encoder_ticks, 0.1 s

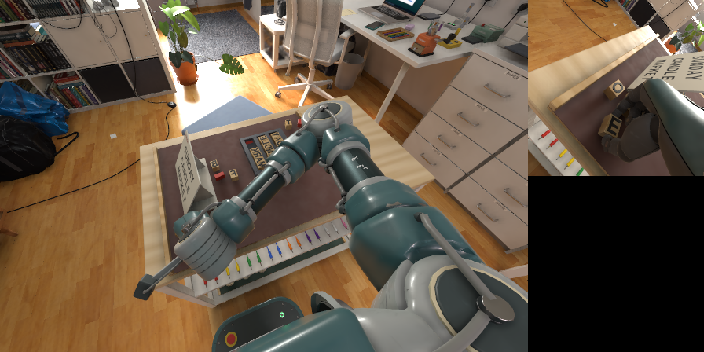R joints 77 21 -105 137 31 -92 100, 336 68 32, -1 0 -100, 95 33 0, 16, tips 15 26 124, 15 69 125, 6 44 74, -10 40 66, -21 39 60. Torso joints 578. Base. Camera 121 -28 550, 55 -21 -81, -36 -93 0
2921,2288,853,3603,2398,1001,3183,16,15,26,124,15,69,125,6,44,74,-10,40,66,-21,39,60,578,0,0,2048

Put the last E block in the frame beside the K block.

2933,2289,874,3614,2424,990,3179,13,15,28,124,15,65,125,6,44,73,-10,40,66,-22,39,59,578,0,0,2048
